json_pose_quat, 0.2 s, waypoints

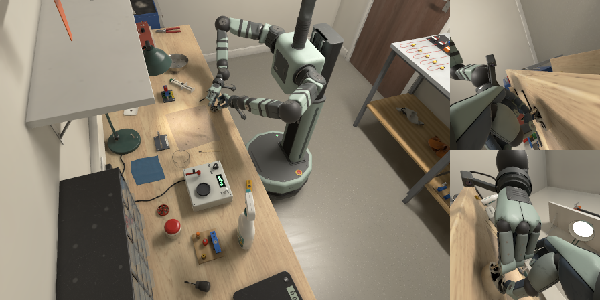R 518 23 46, 52 48 -70, 38 60 70, 39, tips 14 4 104, 12 75 106, 5 36 62, -8 34 55. L 485 23 28, 77 -26 -59, 34 94 3, 0, tips 14 -31 90, 16 -43 92, 6 -37 56, -9 -35 50. Base. Camera 832 1123 1115, -21 -58 -79, -95 32 2
{"right": {"position": [0.518, 0.023, 0.046], "rotation": [0.187, 0.289, 0.876, 0.338], "gripper": 0.039, "thumb": [0.014, 0.004, 0.104], "index": [0.012, 0.075, 0.106], "middle": [0.005, 0.036, 0.062], "ring": [-0.008, 0.034, 0.055]}, "left": {"position": [0.485, 0.023, 0.028], "rotation": [0.450, 0.161, 0.876, -0.068], "gripper": 0.000, "thumb": [0.014, -0.031, 0.090], "index": [0.016, -0.043, 0.092], "middle": [0.006, -0.037, 0.056], "ring": [-0.009, -0.035, 0.050]}, "base": [0.000, 0.000, 0.000]}

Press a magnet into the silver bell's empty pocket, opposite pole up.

{"right": {"position": [0.518, 0.023, 0.045], "rotation": [0.186, 0.290, 0.876, 0.338], "gripper": 0.044, "thumb": [0.015, -0.001, 0.103], "ring": [-0.008, 0.034, 0.054]}, "left": {"position": [0.486, 0.023, 0.027], "thumb": [0.014, -0.033, 0.089], "index": [0.017, -0.040, 0.089], "middle": [0.006, -0.037, 0.057]}}
